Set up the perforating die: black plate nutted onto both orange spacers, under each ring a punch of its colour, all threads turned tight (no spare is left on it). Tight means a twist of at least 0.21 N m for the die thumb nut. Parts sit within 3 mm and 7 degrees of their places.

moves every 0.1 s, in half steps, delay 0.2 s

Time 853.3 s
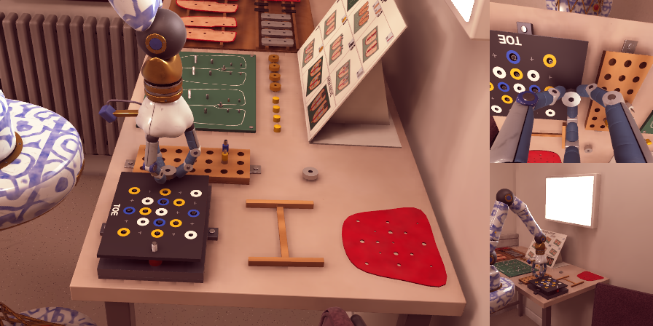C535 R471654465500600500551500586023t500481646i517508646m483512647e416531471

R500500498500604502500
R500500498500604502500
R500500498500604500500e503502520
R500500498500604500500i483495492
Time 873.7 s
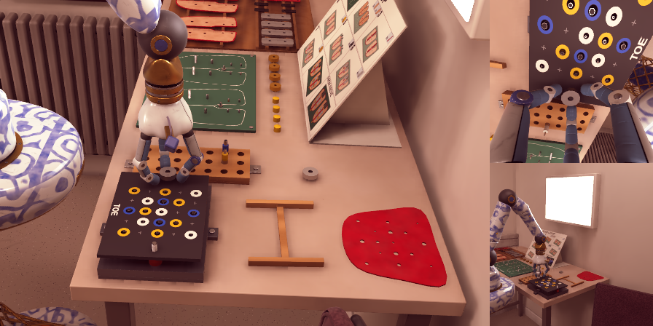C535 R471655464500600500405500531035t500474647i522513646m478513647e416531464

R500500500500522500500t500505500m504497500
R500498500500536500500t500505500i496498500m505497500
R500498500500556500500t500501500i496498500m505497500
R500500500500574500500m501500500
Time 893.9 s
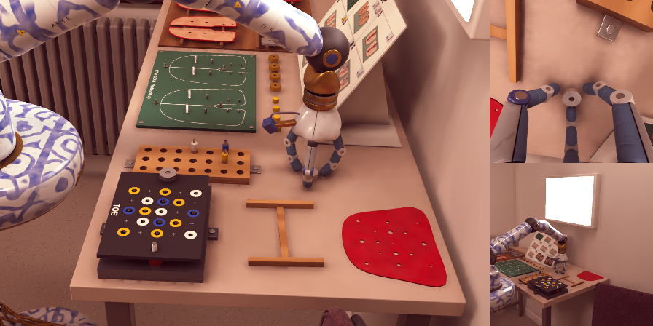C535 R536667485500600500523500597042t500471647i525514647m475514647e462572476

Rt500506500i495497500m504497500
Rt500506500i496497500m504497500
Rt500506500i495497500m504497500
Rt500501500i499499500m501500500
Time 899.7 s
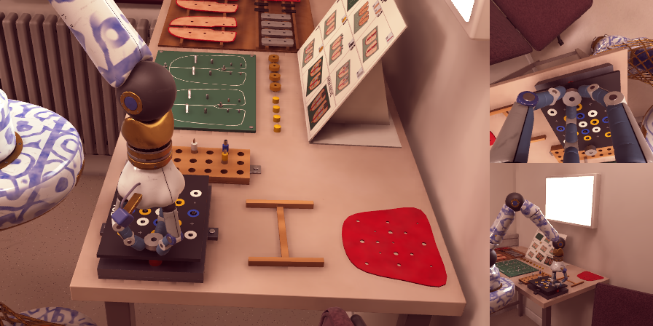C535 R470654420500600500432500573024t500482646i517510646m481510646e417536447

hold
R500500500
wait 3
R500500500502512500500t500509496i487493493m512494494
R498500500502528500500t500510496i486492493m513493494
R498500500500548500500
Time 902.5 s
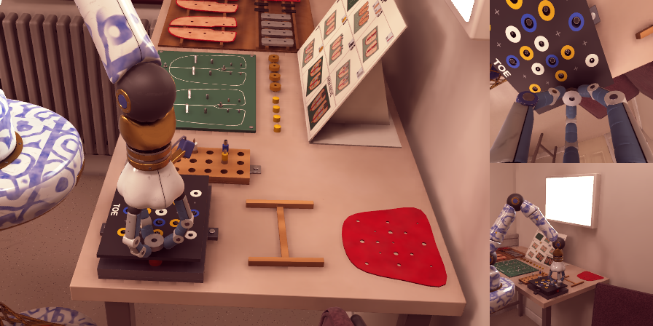C535 R470654420500600500544500410023t500481646i518509646m483510646e427537463

R500500498500604500500
R500500498500604502500
R498500498500606502500
R498500498498606502500
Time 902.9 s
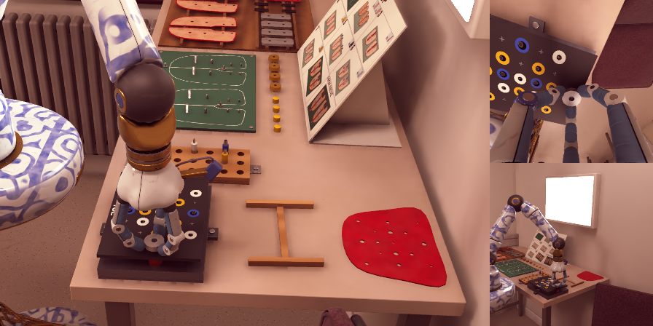C535 R470654420500600501468501405023t500481647i518509646m482509646e431538468

R498500498498606500500
R498500498500604500500
R498500498500604502500
R498500498500606502500
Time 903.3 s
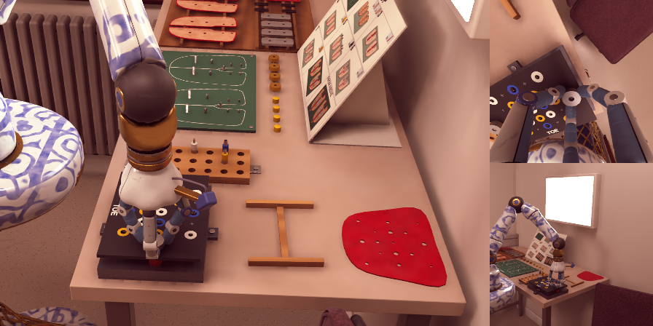C535 R470654420500600500410500456024t500481647i517509646m482509646e435541474

R498500498500598502500
R498500498500562500500
R498500500500524500500i487494494m513494494
hold
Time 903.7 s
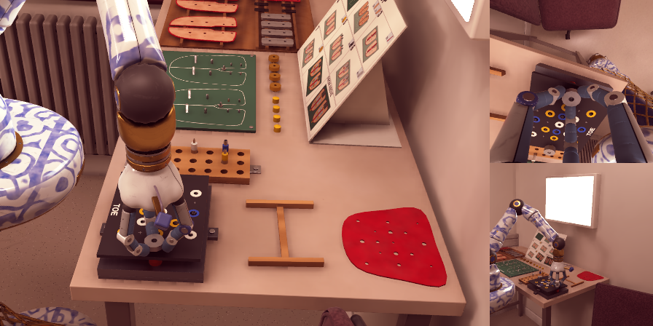C535 R470654420500600501405500530024t500481647i517510645m481509646e440545480

Ri488494495m512495495
R498500498500496502500t500508497i490495496m509496496
R498500498500492502500t500503499i497498499m503498499
R498500500500484500500t500499500i501500500m499500500
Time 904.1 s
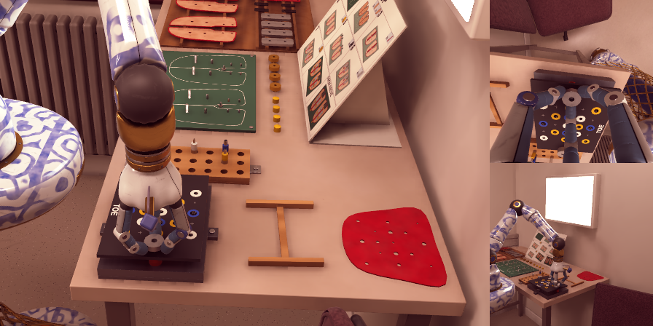C535 R470654420501600501408500540024t500481646i517510646m481510646e440545481

R498500500500464500500t500499500i501501500
R498502500500442500500t500498500i502501500m499501500
R498500500500416500500t500498500i502501500m499502500
R500500500500394500500t500497500i503501500m497502500
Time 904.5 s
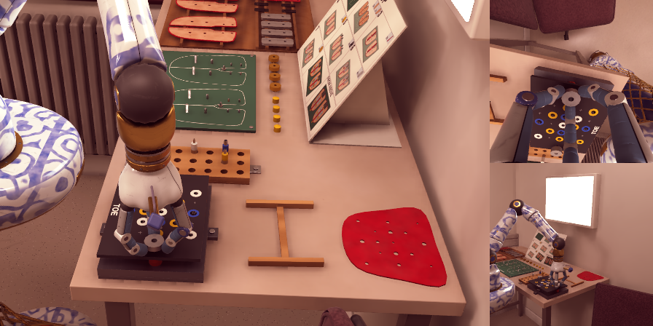C535 R470654420500600500404500527027t500479647i518511646m479509646e440545479

R500498500500386500500t500497499m499501499
R500498500500386498500i501500500
R500500500500384498500i501500500m500501500
R500500500500384500500t500499500i501501500
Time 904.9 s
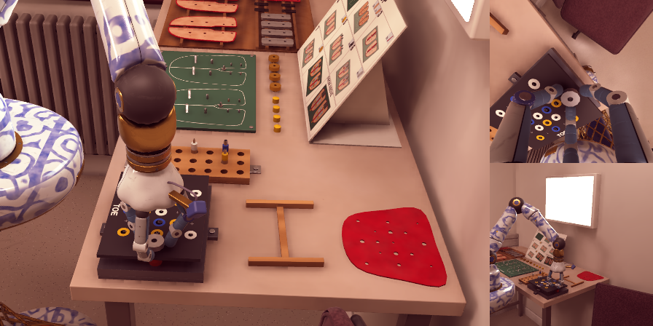C535 R470654420499600500410499457033t500476647i520512646m478511646e435541473

R500498500500384500500
R500498500500384500500i501501500
R500500500500384500500
R500500500502386500500
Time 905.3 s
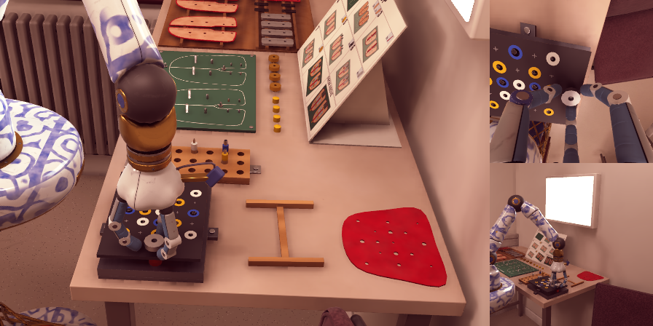C535 R470654420499600500474500403035t500474646i521513646m478512646e430538467

R500498500502386500500m500501500
R500498500500384498500i501500500
R500500500500384498500
R500500500500384500500e490498485
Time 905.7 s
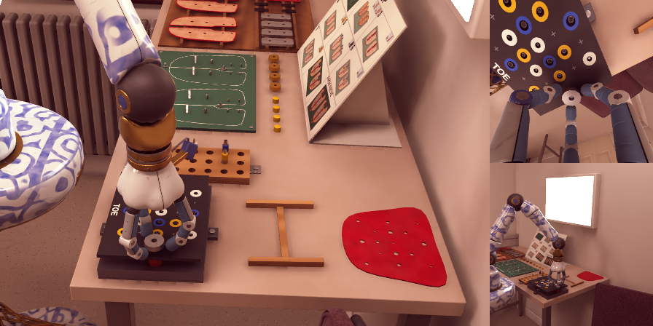C535 R470654420499600500556500417035t500474646i522513646m478512646e427536462

R500500500500384500500
R500500502500384500500
R498500500500384500500
R500500500500384500500
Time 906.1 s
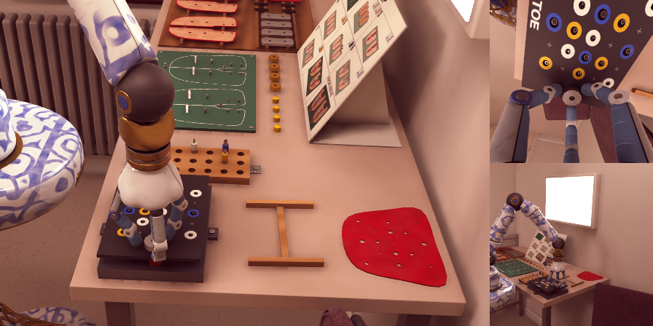C535 R470654420500600499599500490036t500474646i523513646m478513646e424536458

R500498500500384500500
R500498500500386500500
R500500500500386500500
R500500500500384500500
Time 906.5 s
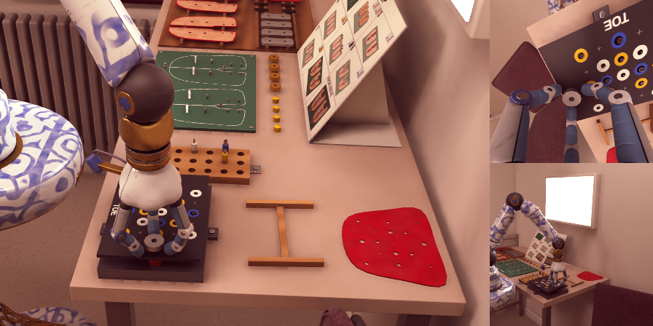C535 R470654420500600500573500569036t500474646i523513646m478513646e421535454

R500500500500384500500
R500500500500384498500
R500500500500384498500
R498498500500392500500
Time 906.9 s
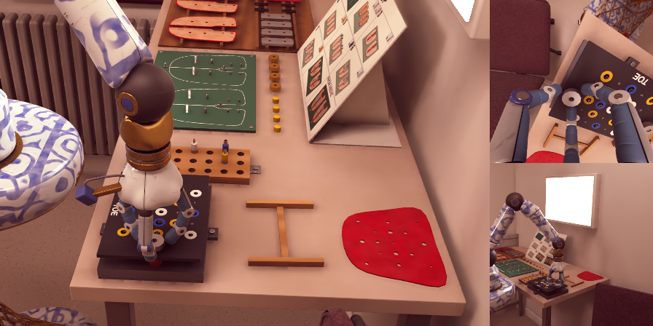C535 R470654420500600500495500600036t500474646i523513646m478513646e419535450

R500498500500432500500
R500500500
hold
R500500500500500500500
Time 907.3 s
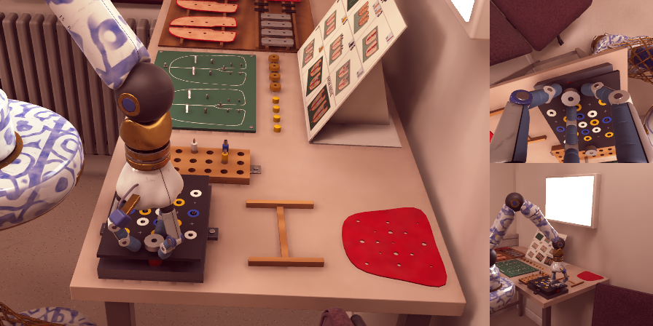C535 R470654420500600500431500572036t500474646i523513646m478513646e416535446

hold
Rt500502500i498499500m501499500
R500500500500504500500t500505500i496498500m503498500
R500500500500510500500
R500500500500522500500t500505500i496498500m503498500
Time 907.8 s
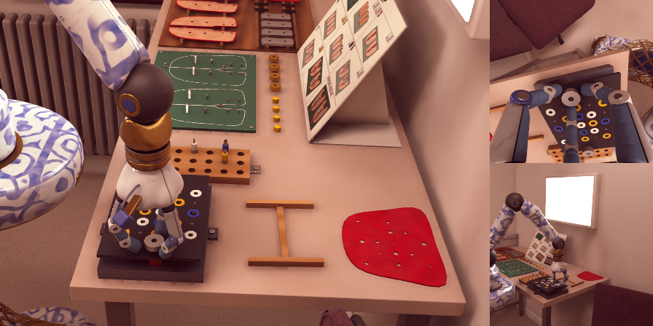C535 R470654420500600500430500571034t500475646i522513646m478513646e416536446

R500500500500536500500t500505500i496498500m503498500
R500500500500556500500t500499500i496498500m503498500
R500500500500576500500t500501500i499500500m501499500
R500500500500590502500t500505497i494497497m505496497
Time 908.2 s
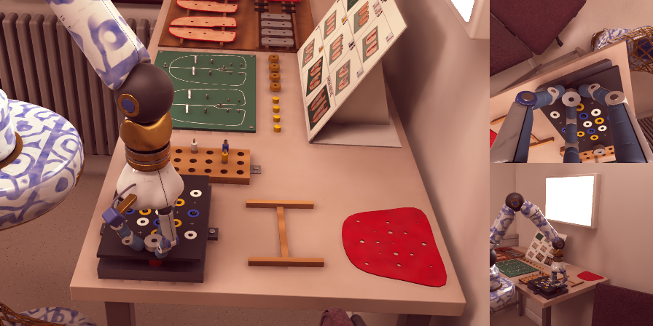C535 R470654420501600500446500584026t500480647i519510647m481511646e417535447

R500500500500600502500t500510496i489494494m510493495
R500500500500602500500t500512495i487492493m513491493
R500498500500604500500
R500498498500604500500i488493494m511491494
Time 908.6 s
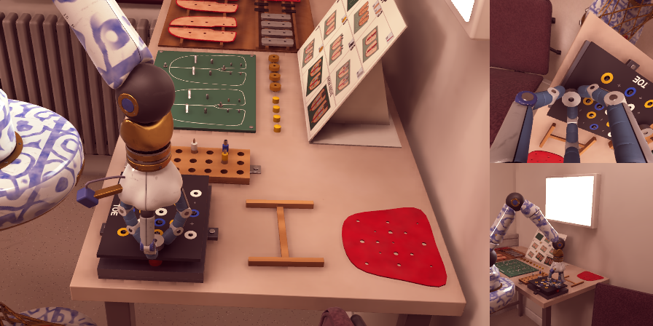C535 R470655420500600500511500599024t500481646i517510646m483512646e419535450

R500498498500604500500m511490494
R500498500500604500500t500510496
R500498500500604500500e515502522
R500498498500604500500
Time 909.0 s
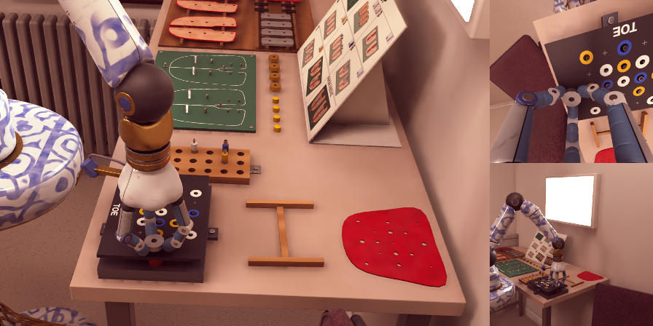C535 R470654420500600500577500563024t500481646i517510646m484512646e421535453

R500498498500604500500
R500498498500604500500
R500500498500604500500
R498500498500604500500
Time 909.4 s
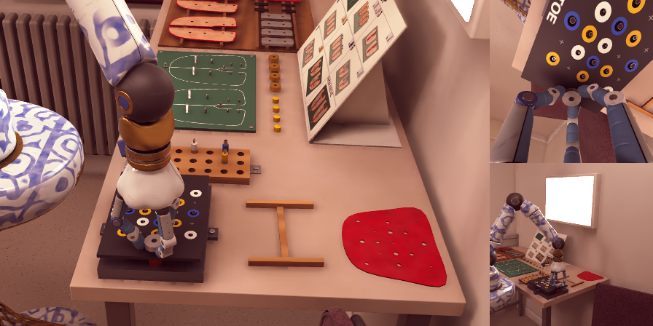C535 R470654420500600500600500491023t500481646i517509646m484512646e423536458

R498498498500604500500
R498500498500604500500m509490494
R498500498500604500500
R498498498500604502500
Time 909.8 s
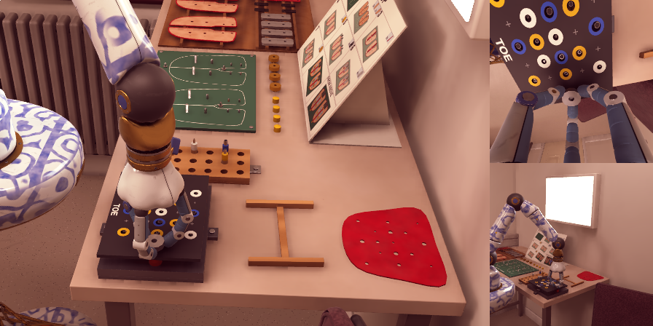C535 R470655420500600499565500424023t500481647i518509646m484512646e426536461

R498500500500604502500
R498500500500604500500
R498500498500604500500e518510528
R498500498500604500500
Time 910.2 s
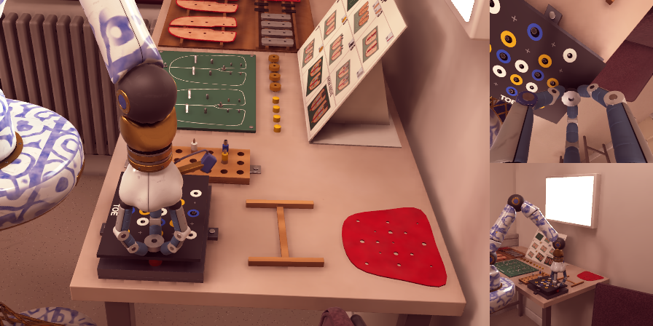C535 R470655420499600500494500400023t500480647i517509646m484512646e429538466

R498500500500604500500t500511495i487495494m508490495
R498500500500602502500
R500500500500604502500
R500500500500604502500
